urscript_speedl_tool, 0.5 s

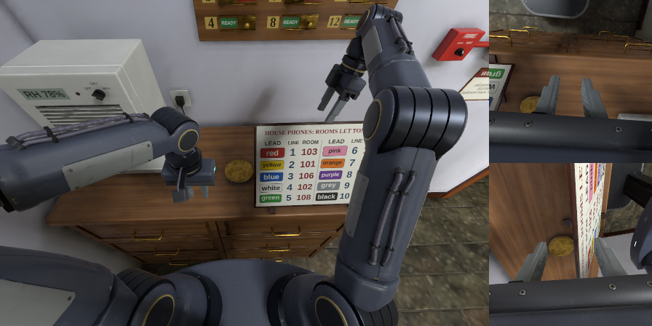R 245 376 485, -25 96 -15, 4 -14 -99, 61. L -124 464 259, 0 100 0, -100 0 0, 29. Base. Head 0 52. Camera 773, 0 79 61, 100 0 0

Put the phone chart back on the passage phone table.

speedl(in_tool([0.016, 0.018, 0.060, -0.30, 0.01, 0.07]), a=5) # right
rq_move(140) # right
speedl(in_tool([-0.001, 0.000, 0.000, 0.00, 0.00, 0.00]), a=5) # left
rq_move(188) # left
set_base([0.000, 0.000, 0.000])
set_head([0.00, 0.00])
